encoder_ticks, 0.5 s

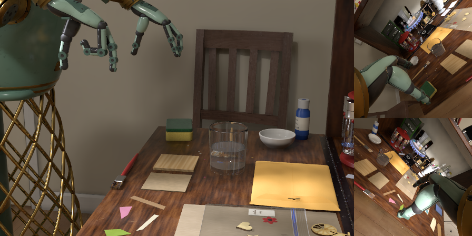R joints 146 -14 -69 131 -95 66 68, 311 -328 248, -1 1 -100, 100 0 -1, 49, tips 13 -3 104, 13 80 105, 5 37 63. L joints 145 6 58 123 89 55 -68, 351 7 222, 0 0 -100, -100 0 0, 81, tips 13 10 103, 18 -89 104, 3 -89 105. Torso joints 663. Camera 608 -1159 397, -17 95 -27, 98 18 0
3709,1891,1261,3533,969,2802,2822,49,13,-3,104,13,80,105,5,37,63,3694,2116,2705,3444,3066,2678,1272,81,13,10,103,18,-89,104,3,-89,105,663

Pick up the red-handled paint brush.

3626,1931,1566,3621,1314,2657,2634,17,14,19,90,14,59,91,5,36,63,3696,2116,2707,3444,3069,2680,1270,81,13,10,103,18,-89,104,3,-89,105,662
